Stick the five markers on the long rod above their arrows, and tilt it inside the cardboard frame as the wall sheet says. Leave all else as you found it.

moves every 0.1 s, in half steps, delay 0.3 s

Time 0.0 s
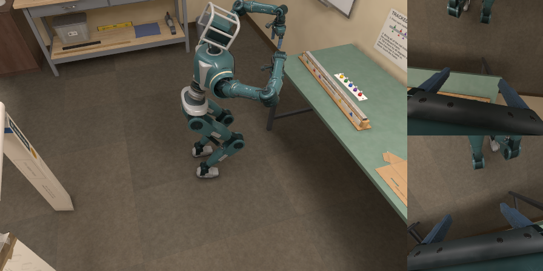C547 R602777599501600500484500599110e577735530 L616754687500600501483499599110e559712732

hold
B502499499
B507495496
B514490492
B521486487
B528482483
B534477480
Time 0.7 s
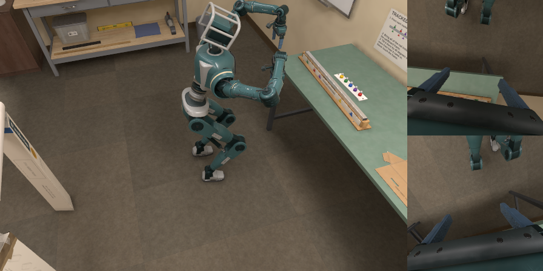C547 R605777597501600500486500599110e579735528 L620754684500600501485499599110e563712730

B539473477
B544469474
B548467471
B550465469
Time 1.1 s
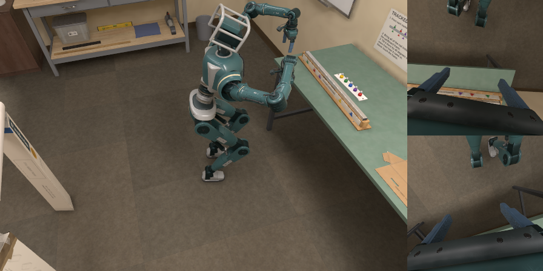C547 R618777583501600500492500600110e588735516 L638754670500600501491499600110e584712719

B553463468
B555462468
B556461467
B555461466
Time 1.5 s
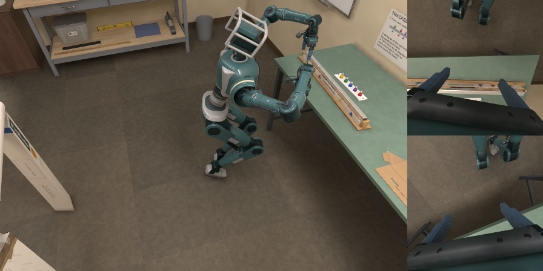C547 R636777561501600500501500600110e600735497 L664754645500600501500499600110e615712699

B553462467
B552464468
B549466471
B546469473
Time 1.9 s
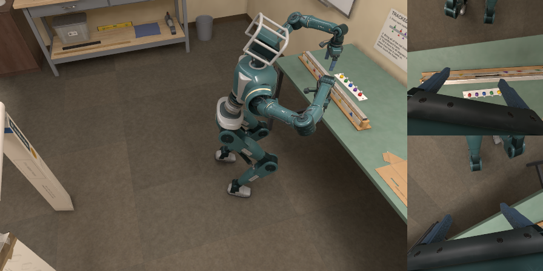C547 R654777535501600500511500599110e612735474 L691754616500600501510499599110e647712675

B541472475
B536475478
B530479482
B524484486
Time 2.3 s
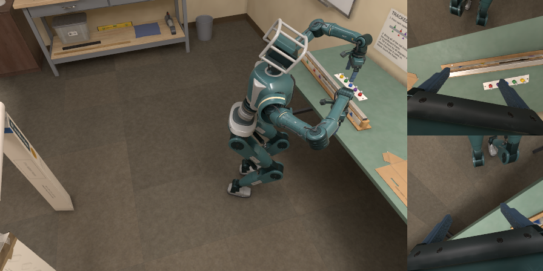C547 R667778512501600500519500598110e620735455 L710754589500600501518499598110e672712652

B518488489
B511493493
hold
hold
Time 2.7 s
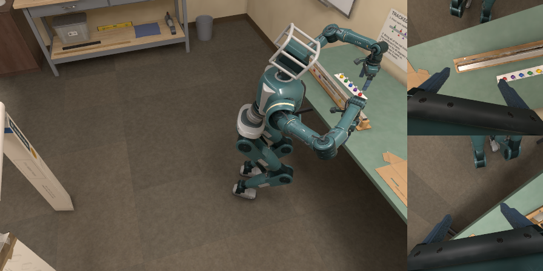C547 R673778498501600500524500597110e623735444 L720754574500600501523499597110e684712638

hold
hold
hold
hold
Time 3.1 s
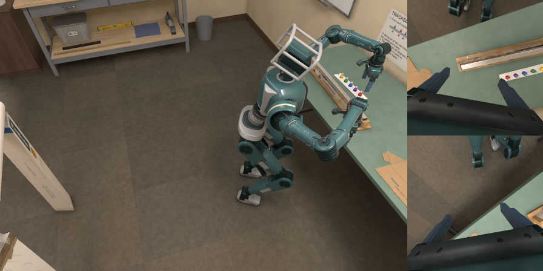C547 R673777498501600500524500597110e623735443 L721754573500600501523499597110e685712637

L500500502500500500460
R502500496500500498500 L505506510500498500460
R501502490500500496500 L508512523500494500460
R503502484497500492500 L516524547500486500460
R504502476495502488500 L524534568500482500460
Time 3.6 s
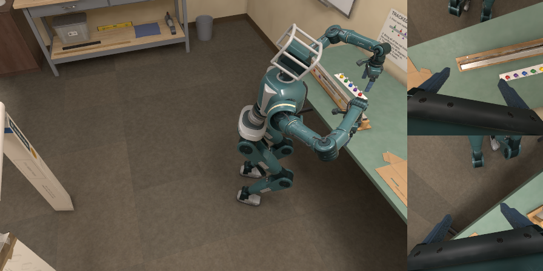C547 R674777497501600500524500597110e623735443 L721754573500600501523499597104e686712638

R505502465495502484500 L531540582500478500463
R506504457494502480500 L534544590500476500500e489524565
R508504451494502476500 L534546591500474500500e487524563
R510504451494502476500 L534546591500474500500e487528559
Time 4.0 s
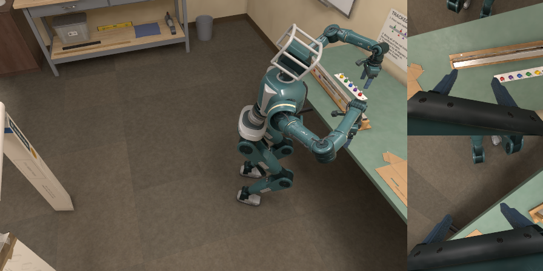C547 R674778493508600497525500597110e618738441 L725760585500600501513499599068e685717649

R508504451492502477500 L534546590500476500500e486530553
R508504451492502477500 L534546591500476500500
R508502451492502477500 L534544591500474500500
R508504451492502477500 L534546591500474500500
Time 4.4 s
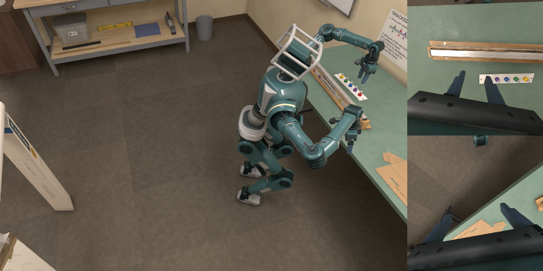C547 R676779482525597493527500596110e607744437 L732770605500600500493500600044e682723662

R508504451494502476500 L534546591502476498500
R508502449494504476500 L534546591502474498500e487524531
R508502449492504477500 L532546592500474500500e488520525
R508502451492502477500 L534544591500476500500e492534525
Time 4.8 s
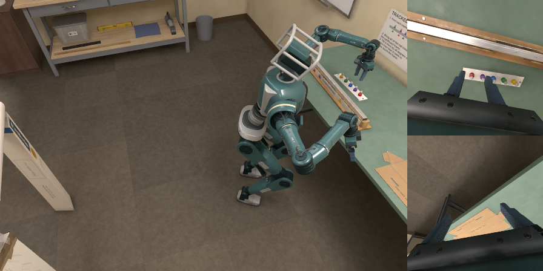C547 R678780471541590487528501596110e596751436 L739780625500600500474500597044e680731671

R508502455494502478500 L531544588500476500500e498544522
R507502459494502480500 L529542582500478500500e499532514
R505502465495502482500 L524534566500482500500
R503502468497502484500 L518526553502486500500
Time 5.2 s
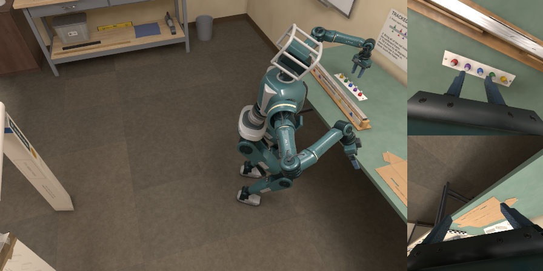C547 R679780460556581481531501595110e585757436 L746791645500600500457500590044e678738677

R504500476497500488500 L513518533502490498500
R502500480497500492500 L508510519
R501500488498502494500 L505504510500498500500
R501500492 L502502504
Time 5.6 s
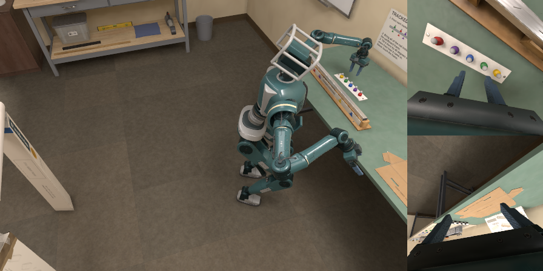C547 R681781453565572478532500595110e578761438 L750797659499600500445500584044e678741678

R502500496500500498500
hold
hold
hold
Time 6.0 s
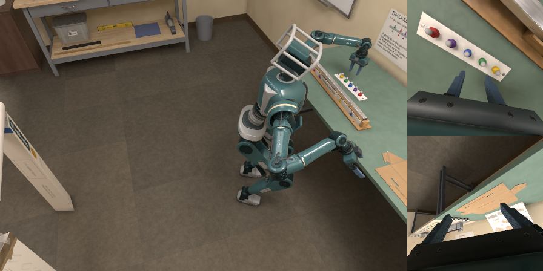C547 R681780450568570477532500595110e576762438 L751799660500600500444500583044e678742677

L494506501
L486514501
L474528504
L468538507
L476546506
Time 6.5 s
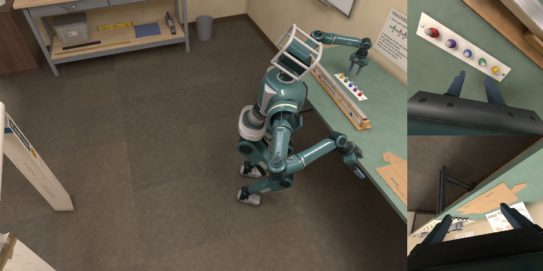C547 R681781450568569477532500595110e576762438 L750799660500600500444500583044e677742679

L488550503e493528513
L496544500e499524506
L500536500e500514502
L500524500e500504500
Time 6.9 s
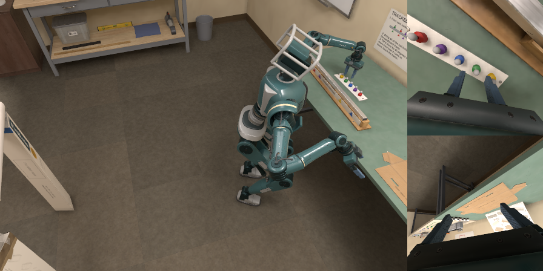C547 R681780450568569477532500595110e576762438 L745808661500600500444500583044e674747683

L500514500
hold
hold
L500500500500500500460
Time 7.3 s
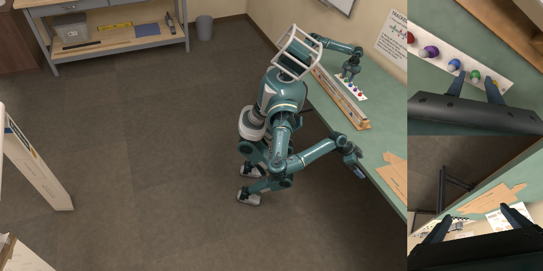C547 R681781450568569477532500595110e576762438 L745815661500600500444500583044e674749683

L500500500500500500460
L500500500500500500460
L500500500500500500467
hold
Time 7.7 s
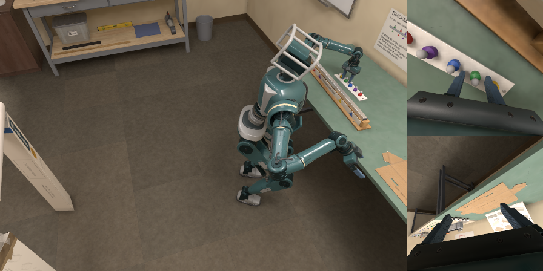C547 R681781450568569477532500595110e576762438 L745815661500600500444500583037e674749683

hold
hold
hold
L500492500
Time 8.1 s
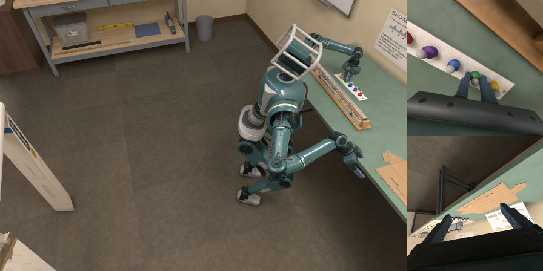C547 R681781450568569477532500595110e576762438 L745815661500600500444500583022e674749683

L500480500
L500462500
L498446502
L493428509
L484420519
L465430541
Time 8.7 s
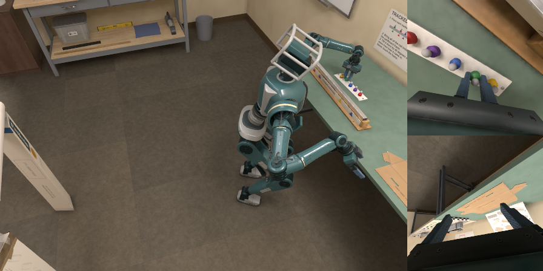C547 R681781450568569477532500595110e576762438 L745809661500600500444500583022e673747684

L449452562500502500500
L440476575
L434494580502502502500
L434500580502502502500
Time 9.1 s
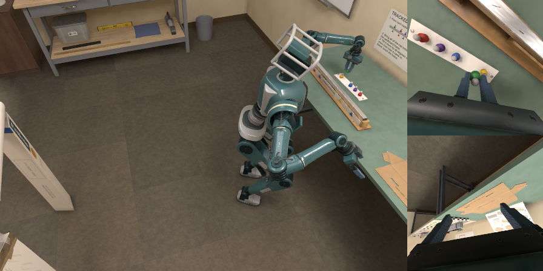C547 R681781450568569477532500595110e576762438 L739794668500600500444500583022e665747689

L433502582
L433504582500502500500
L433504582500504500500
L434502580e453548510
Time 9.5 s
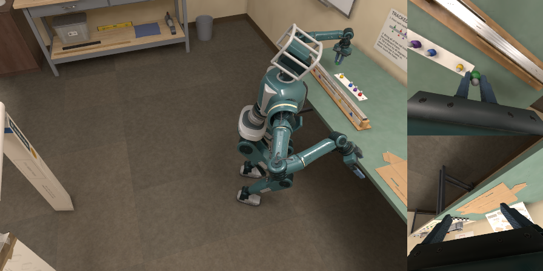C547 R681781450568569477532500595110e576762438 L725792685500600500446500584022e651756697

L436502578502502502500e456542508
L440504573e456528506
L444504569502502502500e456510506
L453502558e466500505
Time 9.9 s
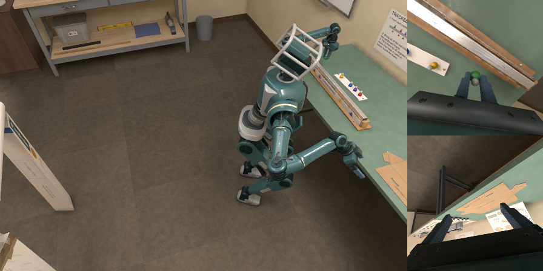C547 R681781450568569477532500595110e576762438 L710793702501600499448501585022e639766700

L463500543500502500500e472502502
L476500528e482500502
L487500517e490498501
L497500508e494496501
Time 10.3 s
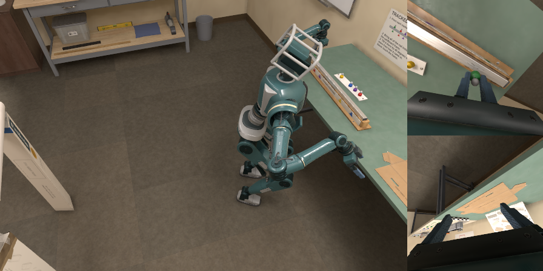C547 R681780450568569477532500595110e576762438 L699793716500600500449500586022e631768701

L498500504e494494501
Le494494501
hold
hold
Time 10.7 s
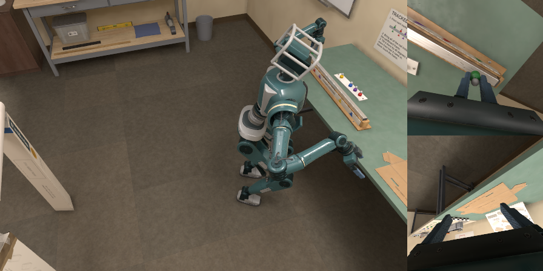C547 R681781450568570477532500595110e576762438 L696793719500600500449500586022e629767701

hold
L502512500500500500508
L504524500e490494501
L502528500e486490501
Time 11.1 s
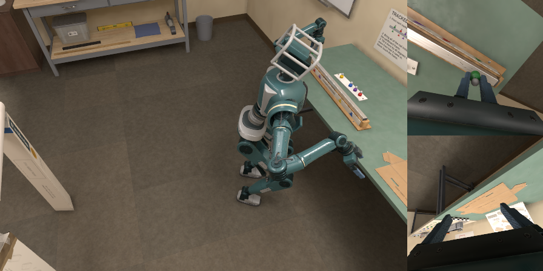C547 R681781450568570477532500595110e576762438 L696793719500600500449500586022e629767701

L502524500500500500508e490492501
L502520500e494496501
L500516500e494496501
hold
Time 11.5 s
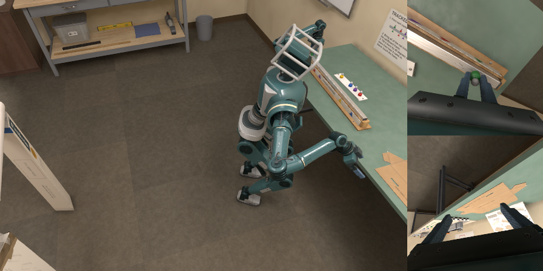C547 R681780450568569477532500595110e576762438 L696798719500600500449500586023e627765701

hold
L500506500
hold
L500506500500500500521
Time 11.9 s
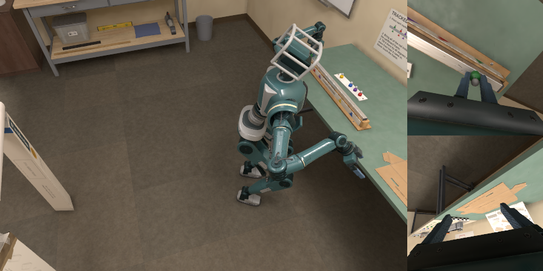C547 R681781450568569477532500595110e576762438 L696800719500600500449500586023e626765701

hold
hold
hold
L498498500
L500488500
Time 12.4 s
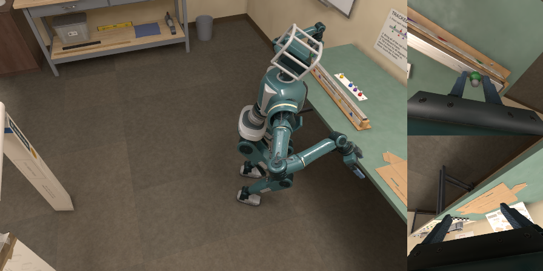C547 R681781450568570477532500595110e576762438 L697801719500600500449500586044e626765701

L500472498e504486502
L504452496e510472503
L507442487e516472503
L523460466e526482502
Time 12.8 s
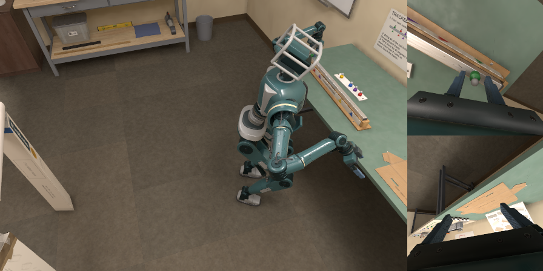C547 R681781450568569477532500595110e576762438 L696798719501600500449500586044e626763701

L540488446e534490497
L552508429500498502500
L559518419
L563522412498498500500
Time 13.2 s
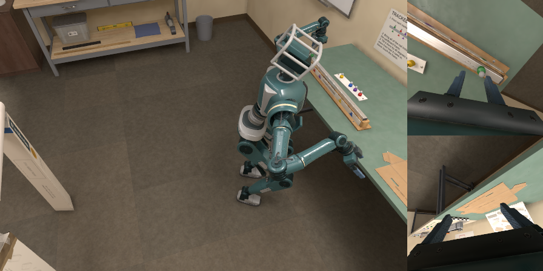C547 R681780450568569477532500595110e576762438 L701790712500600500449500586044e631759701

L563522412
L563522412500498500500
L565522412500498500500
L563522412
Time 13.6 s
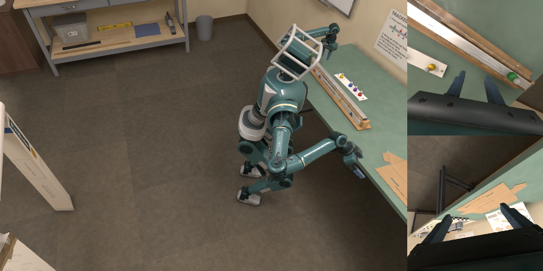C547 R681781450568569477532500595110e576762438 L715794694500600500448500585044e643758699

L561520415498498498500
L563520414500496498500
Re500500498 L563522414e571496460
L559522415500498500500
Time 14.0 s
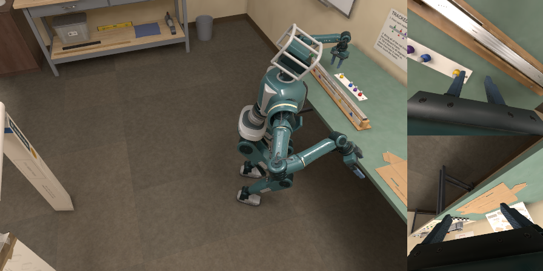C547 R681781450568569477532500595110e576762438 L729799675500600500446500584044e658758694

L554516423
L547516436
L536514451
L523508466498498498500
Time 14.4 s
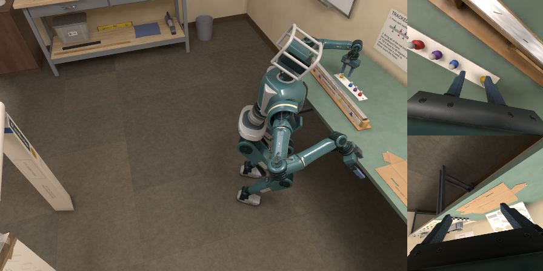C547 R681781450568569477532500595110e576762438 L742803657499600501445499583044e673758685

L514504481
L507502491500500500500
hold
hold
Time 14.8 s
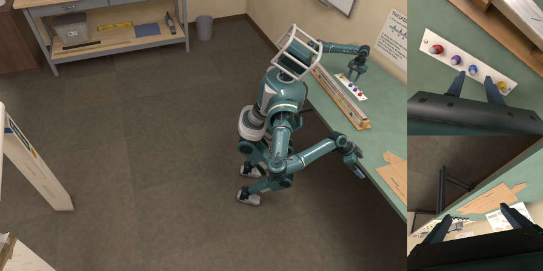C547 R681780450568569477532500595110e576762438 L748805649500600500444500583044e680758679

hold
hold
L500514500
L500528500
L500538500
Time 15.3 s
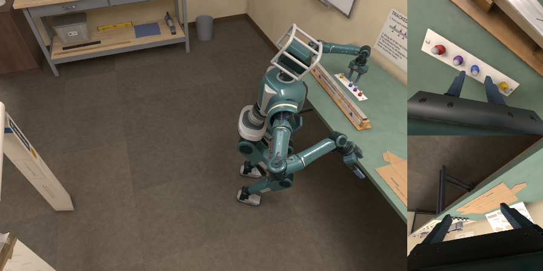C547 R681781450568569477532500595110e576762438 L748805649500600500444500583044e680759679

L500540500
L500532500
L500520500
L500510500
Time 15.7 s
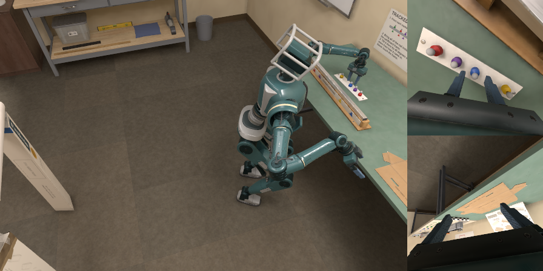C547 R681781450568569477532500595110e576762438 L748811649500600500444500583044e680761679

hold
hold
L500498500500500500460
L500498500500500500460
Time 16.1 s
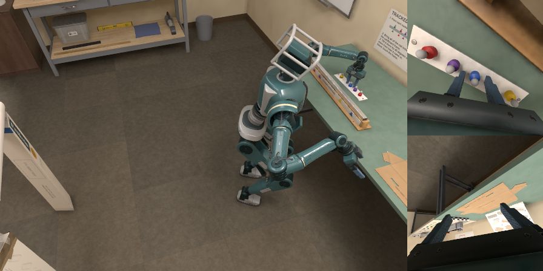C547 R681781450568569477532500595110e576762438 L748816649500600500444500583044e680762679

L500500500500500500461
L500500500
hold
hold
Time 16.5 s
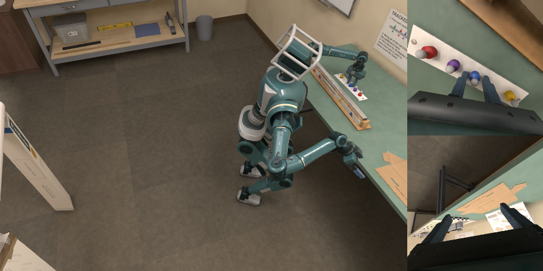C547 R681781450568569477532500595110e576762438 L748815649500600500444500583025e680762679

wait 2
L500492502
L500480500
L500462498
L500446496
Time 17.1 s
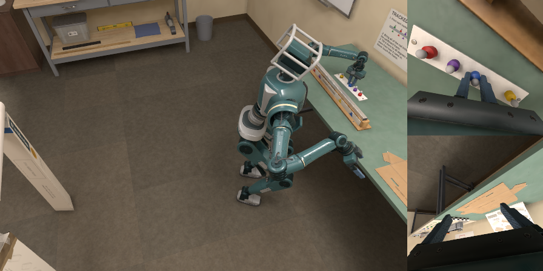C547 R681781450568569477532500595110e576762438 L748815649500600500444500583022e680762679

L497428488
L492418475
L484430449500502500500
L478452424
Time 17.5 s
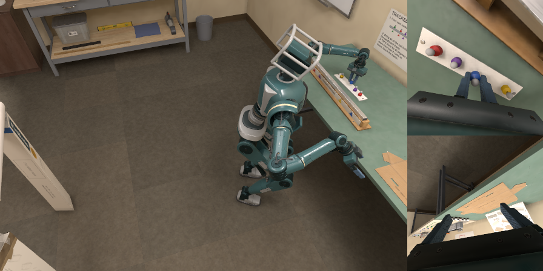C547 R681780450568569477532500595110e576762438 L748806648500600500444500583022e680758678

L474476408500502500500
L474494402e526490470
L472502400498502502500
L472502400498504502500
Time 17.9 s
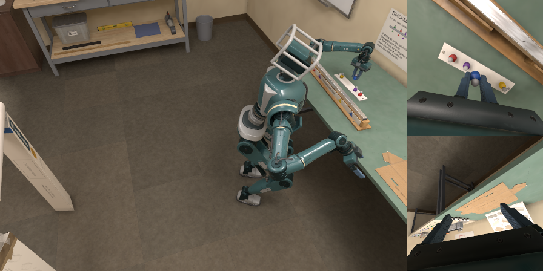C547 R681781450568569477532500595110e576762438 L745792636501600500445500583022e684755674

L471502398
L472502400500502500500
L472502400
L472502400500502500500
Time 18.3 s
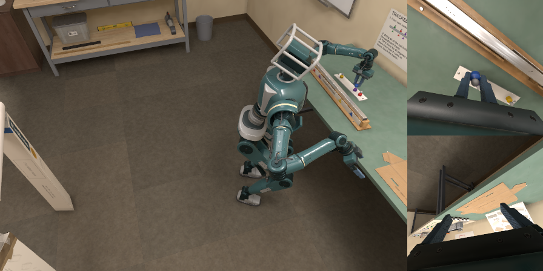C547 R681781450568569477532500595110e576762438 L738792614500600500447500585022e690754666

L474502406498504500500
L477502414
L480502427e516492452
L483502445500502500500
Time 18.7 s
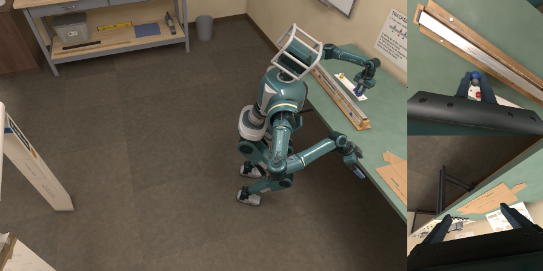C547 R681781450568570477532500595110e576762438 L733793592500600501448499585022e697754653

L489500465
L494500480
L499500490
L500500496
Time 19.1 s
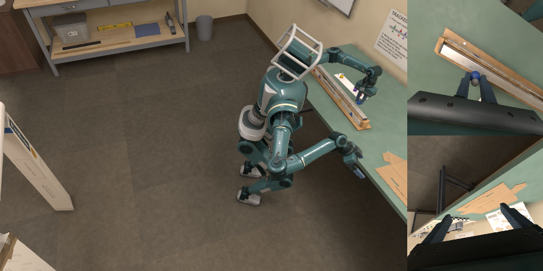C547 R681781450568569477532500595110e576762438 L729793577500600500449500586022e700753644

hold
hold
L500500500
hold
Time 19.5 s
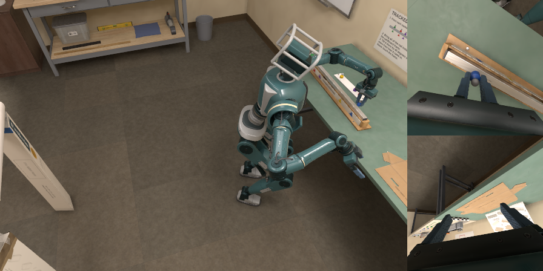C547 R681780450568569477532500595110e576762438 L728793575500600500449500586022e700753643

hold
L500512504500500500508
L501524506
L500528504
L500524502500500500508
L500520500
L500516500
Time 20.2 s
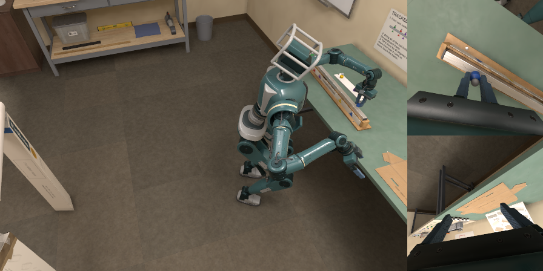C547 R681781450568569477532500595110e576762438 L728797576500600500449500586023e700755644

L500510500
hold
hold
L500506500500500500521
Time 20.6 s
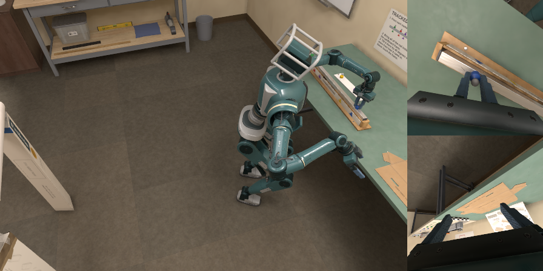C547 R681780450568569477532500595110e576762438 L728800576500600500449500586023e700756645

hold
hold
hold
hold
L500500500
